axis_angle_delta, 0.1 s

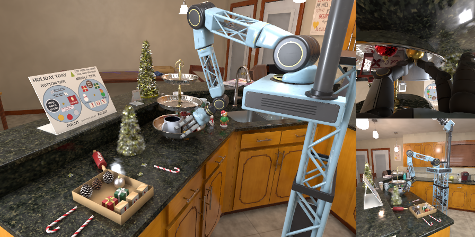R 623 -138 104, 71 11 -69, -10 99 6, 7, tips 0 -18 175, 30 115 165, 0 13 178, -30 115 165. Base. Camera -94 1044 681, 52 -78 -35, -83 -56 1

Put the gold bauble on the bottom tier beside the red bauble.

position: 0.0 0.0 -0.1; gripper: 0.3; thumb: 0.0 0.2 -0.1; index: 0.0 0.4 -0.4; middle: 0.0 -0.2 -0.1
base: 0.0 0.0 0.0
